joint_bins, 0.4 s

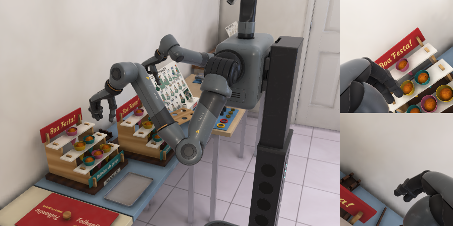R joints 42 44 -45 128 29 -95 65, 533 -71 292, 3 1 -100, 100 6 3, 96, tips 16 -11 122, 29 102 125, 6 105 125, -13 40 66. L joints 4 31 15 135 33 -102 14, 473 367 295, 0 1 -100, -100 -4 0, 34, tips 17 -21 124, 26 -71 125, 6 -72 124, -13 -40 66. Torso joints 742. Base. Camera -256 1287 837, 40 -81 -42, -90 -44 -1

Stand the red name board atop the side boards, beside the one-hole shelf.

82 177 176 159 156 145 107 255 128 128 128 128 129 128 128 128 128 128 128 128 128 128 128 128 128 128 128 91 128 128 128 128 128 128 128 128 128 128 128 128 127 128 128 128
